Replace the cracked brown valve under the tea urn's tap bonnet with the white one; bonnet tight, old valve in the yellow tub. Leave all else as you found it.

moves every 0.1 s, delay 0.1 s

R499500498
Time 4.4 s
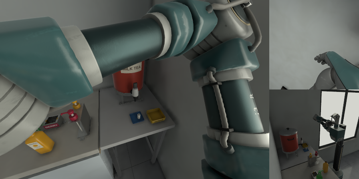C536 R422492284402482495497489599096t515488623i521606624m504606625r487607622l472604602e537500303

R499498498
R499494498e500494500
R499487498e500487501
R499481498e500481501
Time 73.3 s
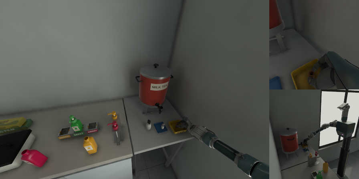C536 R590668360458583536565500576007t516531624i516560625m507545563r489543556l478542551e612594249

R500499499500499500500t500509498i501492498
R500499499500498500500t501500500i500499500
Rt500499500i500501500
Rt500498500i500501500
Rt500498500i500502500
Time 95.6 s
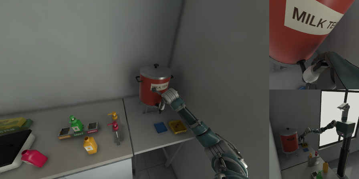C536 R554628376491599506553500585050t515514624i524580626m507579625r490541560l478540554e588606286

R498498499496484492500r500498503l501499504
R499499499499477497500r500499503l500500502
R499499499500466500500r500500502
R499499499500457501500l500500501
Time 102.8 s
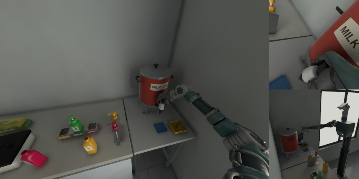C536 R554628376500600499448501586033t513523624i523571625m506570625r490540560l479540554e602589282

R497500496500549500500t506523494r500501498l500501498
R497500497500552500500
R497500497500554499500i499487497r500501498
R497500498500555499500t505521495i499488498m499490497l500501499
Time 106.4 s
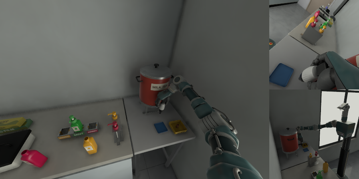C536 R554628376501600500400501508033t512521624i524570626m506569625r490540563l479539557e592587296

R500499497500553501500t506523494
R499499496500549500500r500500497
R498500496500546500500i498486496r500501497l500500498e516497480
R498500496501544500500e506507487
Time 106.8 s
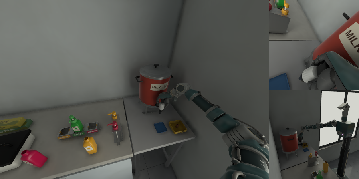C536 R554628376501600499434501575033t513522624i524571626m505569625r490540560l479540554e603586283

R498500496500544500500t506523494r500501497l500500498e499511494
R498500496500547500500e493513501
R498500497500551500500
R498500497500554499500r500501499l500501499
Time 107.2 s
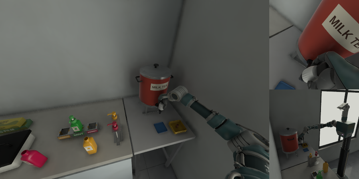C536 R554628376500600500496500600033t514522624i524571626m505569625r490541557l479540552e600591283

R498500497500555499500
R497500498500550499500t502512498i499493499m500494498
R498500498500539499500t499500500i500500501m500501500r500499500l500499501
R498499498500525500500t500499500i500501500
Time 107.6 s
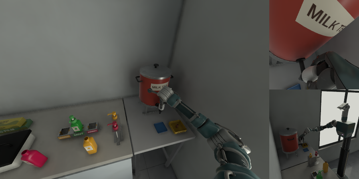C536 R554628376500600500565500576034t514521624i524571626m505569625r490541557l478541551e586600293

R498500498500511500500t500499500i500502500m500502500
R499500498500497499500t501498500i500502499m500501500
R499499498500483499500t501498500i500503500m500502500
R499500499500469500500t501493500i500507500m500509500r500500502l501500502
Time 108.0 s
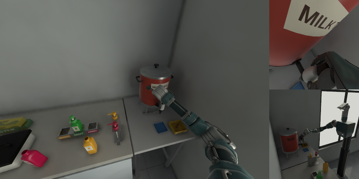C536 R554628376500600500571500570038t513519624i524574626m505572626r490540557l478540552e587600292

R499499499500455501500t501495500i500505500m501509500r500501505l501500503e535480479
R499499499500447500500r500500505
R499498499500446500500m501501500
R498498499500449501500r500500502l500500502e522474488
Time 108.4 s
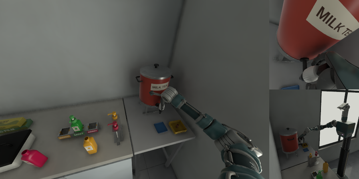C536 R554629376501600499512501599051t514514624i524579626m506580626r490541562l479540555e600591284

R498498500501453501500r500500502e516472496
R499498500501456501500e508478502
R499498500500457501500r500500502l500500502
R499498500500457501500r500500502
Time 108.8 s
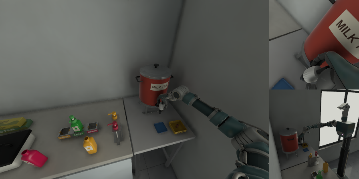C536 R554629376501600499445501584050t514514624i524579626m507579626r490540564l478540557e603583284

R498499500501456501500l500500502
R499499500501452501500
R498499499500448500500
R498499499500446500500
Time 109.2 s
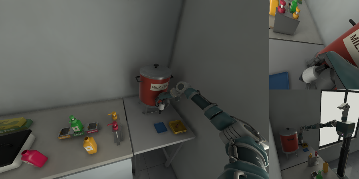C536 R554629377500600500405500530050t514514624i524579626m507579626r490540566l478539559e592587296

R498499499500447500500t501504500i500496500m500496500
R498498498500457499500t501505500i500495500m500494500
R499498497500469499500i500495500
R501498497500484499500t500504500i500494500m500494500
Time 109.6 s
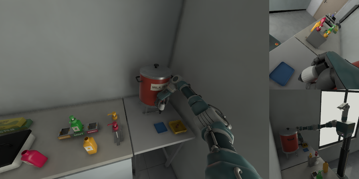C536 R553628376499600500408499462043t515517624i524575626m507575626r490540566l478539559e577582309

Rt500504500i500494500m500494500
Rt500499500i500494500m500494500
Ri500499500m500494500
R500500498500503499500t500507499i499495499m500497499
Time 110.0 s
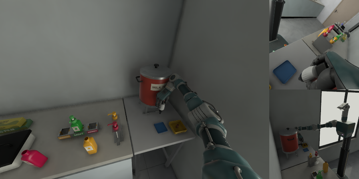C536 R553628377500600500411500454038t515518624i524572626m507570626r490540566l478539559e575581311

R500500498500513499500t501517497i499491498m499493497r500500498l501500498
R500500498501525500500t502524494i498487496m499490495r500500497
R500500498501540500500l501501497e538512470
R500500497500550500500t504523495i498486497m500489496r500500497
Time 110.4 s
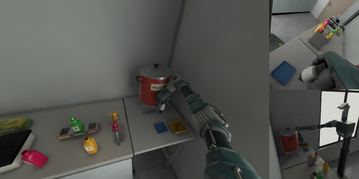C536 R553629377500600500402500479033t514521624i524571625m506568625r490540563l479540557e585585303

R500499497500554500500r500500497l500500498
R500500497500553500500l500500498
R499500496501549501500r500500497l500500498
R499500496501546500500
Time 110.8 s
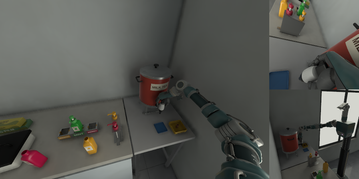C536 R554629377501600500415501553033t512521624i524570626m506568625r491540560l479540555e601585287

R498500496500544500500t506523494r500501497l500501498
R498500496500544500500e504509489
R498500496500544500500e492528494
R498501496500548500500t507522494i498486496r499501498l500501498e484531502
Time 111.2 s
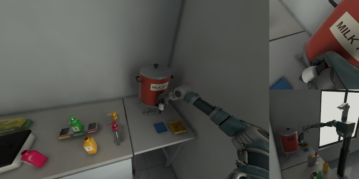C536 R554628376500600500466500594033t512522624i524571626m506569625r491541558l479541553e603588282

R498501496500552500500e478527510
R498501497500554499500e470525519
R498501497500555499500t505519496i498487497m500490497r500501500e465519526
R497500498500547499500t502508499i499495499m500496499
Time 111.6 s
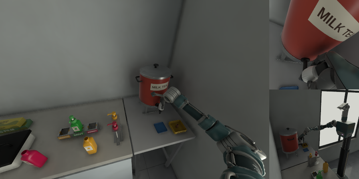C536 R554629376500600500541500591033t514521624i524571626m506568625r490542556l478542551e592598289

R498500498500535499500t499500500i500501500m500501500r500500501
R498500498499520500500t500499500r500499500
Rt500499500i500502500m500502500l500500501
R499500499500492499500t501498500i500502500m500502500
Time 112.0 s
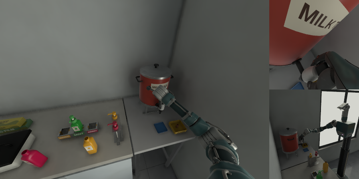C536 R554629376500600500576500566037t513520624i524573626m506571626r490542556l478542551e584601294

R499500499500479499500t501496500i500505500m500505500r500500501
R499499499500465500500t501493500i500506500m500510500r500498503l501498503e530485482
R499499499500452501500t501496500m500508500r500499506l501497504
R499499498500447501500m500504500r500499504l501498505
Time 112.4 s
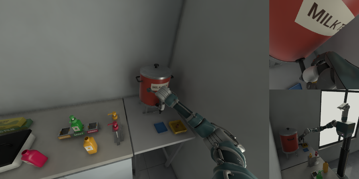C536 R554629376500600500545500589048t514515624i524578626m506578626r490540558l478541553e595596287

R499498499500447501500t501500500r500500503
R498498500501450501500r500500502l500500503e521473490
R498498500501454501500r500500502e515471498
R499498500501456501500r500500502l500500502
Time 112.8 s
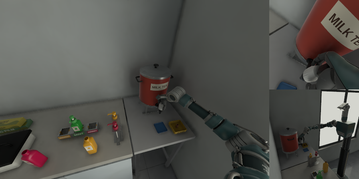C536 R553629376501600499470501595051t515514624i524580626m506580626r490540563l479539558e604585283

R499498500501457501500r500500502
R499499499500457501500r500500502
R499499499500455500500
R498499500501451500500
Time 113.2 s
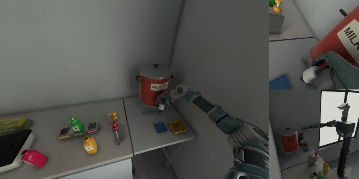C536 R554629376500600499419501558051t515514624i524580626m506580626r490540565l478539559e599586289

R498499500501447500500
R498499499500445500500
R498498499500450500500t500505500i500495499m500494499
R498498498500460499500
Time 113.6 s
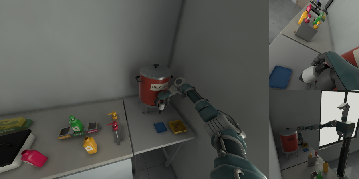C536 R553629377499600500401499484051t515514624i524580626m506580626r490540566l478539559e581585306

R500498497500474499500t500505500i500495500m500495500
R501499497500488499500t500504500i500496500m500496500
Rt500499500i500496500m500496500
Ri500495500m500495500
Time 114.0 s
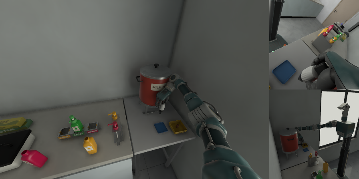C536 R554629376499600500411499453039t515519624i524573625m506573625r490540566l478539559e575581311

R499499498i500501500m500495500
R499499498500505499500t500504500i500499500m500499500
R500500498500516499500t501514498i499495499m500496498r500501498l500500499
R500500498501530500500t502522496i499491498m500493497r500500497l501500497e530510478
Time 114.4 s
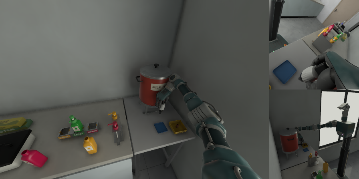C536 R553629377500600500409500459038t515519624i524573625m506570625r490540565l478539559e578583309

R500500497501544500500t502517496
R500499496500552500500t503518496i499491498r500500497
R499499496500554501500t505519495i498489497m500492497r500500497l501500498
R499499496500552501500t506520495l500500498
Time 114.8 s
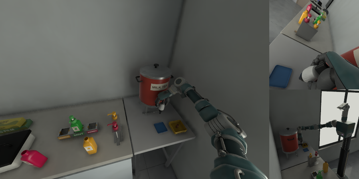C536 R554629376501600500403501524034t512522624i524572625m506569625r490540562l479539556e595587292

R498499496500548500500i498489498r500500497l500500498e528489472
R497499496501544500500m499491497l500500498
R497500496501543500500e510499486
R497500496500544500500t507520495r500501498l500501498e498518491
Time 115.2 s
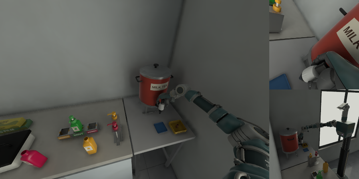C536 R554629376501600500441500581034t512522624i523573625m506569625r490540559l479540554e604583283

R497500497500546500500e489529497
R497500497500549500500
R497500497500552500500i499487497r499501499l500501499
R497500498500555499500
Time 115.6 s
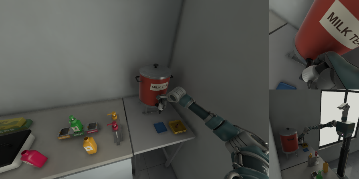C536 R554629376500600500507500600033t514523624i523573625m505569624r491541557l479541552e598594284

R497500498500553499500t503514497i499491498m501494498r500501499
R497499499500543499500t501504500i499498500m500499500r501500500e467514523
R498499499500531499500t500499500i500501500m500501500r501499501l500499501
R498499499500517499500i500502500m500502500
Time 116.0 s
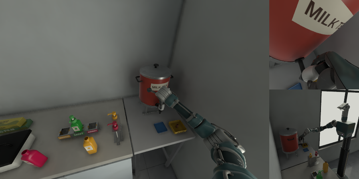C536 R554629376500600500570500572035t513521624i523573625m505570625r491542557l478541551e585601293

R498500499500503500500t501499500i500503500m500502500
R499500499499488500500t501499500i500503500m500502500
R500499499499475500500t501494500i500506500m500507500r499500502l501500501
R499499499500460500500i500503500m501508500r500499503l500500502
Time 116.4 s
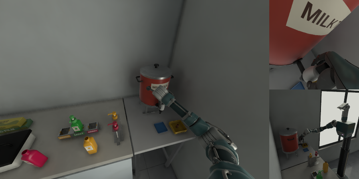C536 R554629376500600500567500574040t514519624i523576625m505573625r491541558l478540552e588600291

R499499499500450500500i500502500m501506500r499500504l501499505e537478476
R499499498500446500500r500500504
R498498499501447501500l500499504
R498498500501451501500r500500502l500500502e520472492
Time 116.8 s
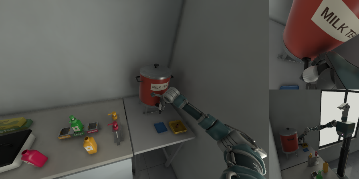C536 R554629376501600499500501600050t515514624i523579625m506580625r490540562l479539557e601591283

R499499500501455501500r500500502l500500502e513472500
R500498500500457501500r500500502
R499498500500458501500r500500502
R498499500500457501500
